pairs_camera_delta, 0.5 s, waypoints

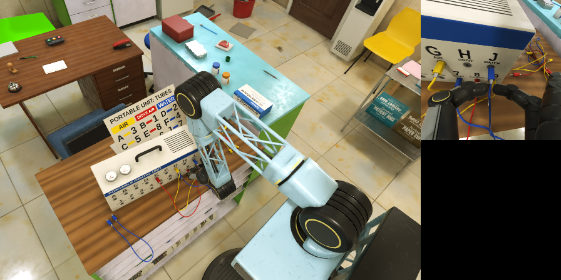R -62 134 1383, -42 -23 88, 85 -44 29, 8, tips 0 -18 157, 30 121 160, 0 13 159, -30 123 158. Base. Camera 1303, 9 -59 -80

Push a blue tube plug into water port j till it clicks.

position x=+0 y=+0 z=+0 grip=-2 thumb thumb_x=+0 thumb_y=+1 thumb_z=+0 index index_x=+0 index_y=+5 index_z=-4 middle middle_x=+0 middle_y=+1 middle_z=+2 ring ring_x=+0 ring_y=+1 ring_z=-1
